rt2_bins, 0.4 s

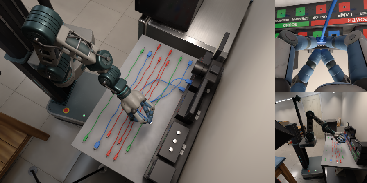R 587 -238 169, 73 -31 -61, 67 49 56, 11, tips 0 -22 155, 23 0 156, 0 8 150, -9 0 150. Base. Camera 588 -470 1035, -9 37 -93, 96 27 2

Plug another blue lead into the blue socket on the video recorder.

0 158 137 121 128 129 169 255 128 133 124 122 128 119 128 122 120 134 128 121 128 128 128
